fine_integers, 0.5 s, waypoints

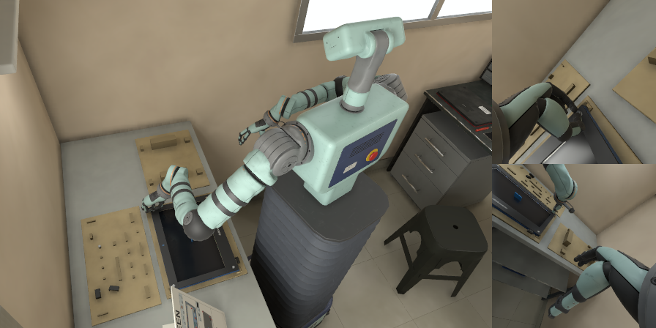R 327 42 995, 2 3 -100, 53 84 3, 81, tips 13 -10 103, 18 89 104, 3 89 106. L 347 480 841, 0 0 -100, -26 -97 0, 0, tips 15 -30 91, 16 -46 92, 6 -36 58. Base. Camera -448 761 2005, 51 -45 -73, -59 -80 9
32714,4164,99466,8716,30074,477,8060,1268,-1042,10328,1783,8901,10427,310,8929,10569,34704,48022,84115,31099,-4145,-31,0,1473,-2969,9127,1553,-4582,9225,561,-3634,5760,0,0,0

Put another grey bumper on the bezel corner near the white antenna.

32718,4142,99464,8717,30073,477,8060,1258,-1031,10331,1784,8896,10429,391,8862,10625,34771,48010,83930,31101,-4152,-4,405,1461,-2581,9115,1453,-4899,9197,554,-3633,5838,2,15,-3
